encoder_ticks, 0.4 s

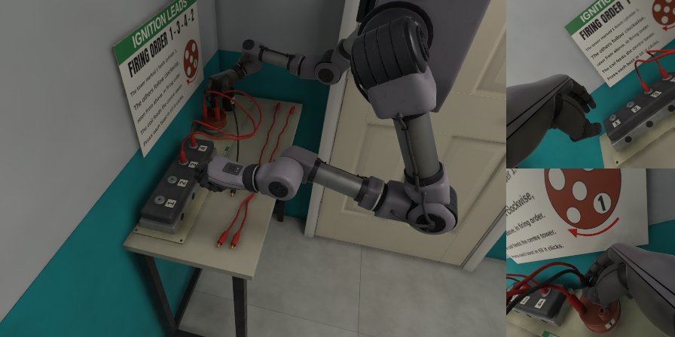R joints 25 13 69 71 -65 -3, 602 -182 952, -10 83 -54, 99 12 1, 9, tips 14 34 124, 22 59 125, 5 57 125, -12 43 56, -28 40 51. L joints -34 0 134 0 -27 0, 380 270 1016, 58 0 -82, -82 0 -58, 28, tips 15 -25 124, 22 -68 125, 5 -68 125, -11 -40 66, -27 -38 59. Torso joints 573. Base. Camera 43 814 1647, 27 -68 -68, -93 -38 1
2332,2198,2833,2859,1309,2009,9,14,34,124,22,59,125,5,57,125,-12,43,56,-28,40,51,1662,2049,3568,2050,1735,2044,28,15,-25,124,22,-68,125,5,-68,125,-11,-40,66,-27,-38,59,573,0,0,2048

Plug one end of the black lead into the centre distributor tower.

2336,2196,2811,2865,1314,1991,0,18,54,116,21,48,121,5,46,119,-12,42,56,-27,40,51,1661,2050,3568,2050,1736,2045,28,15,-25,124,22,-68,125,5,-68,125,-11,-40,66,-27,-38,59,573,0,0,2048
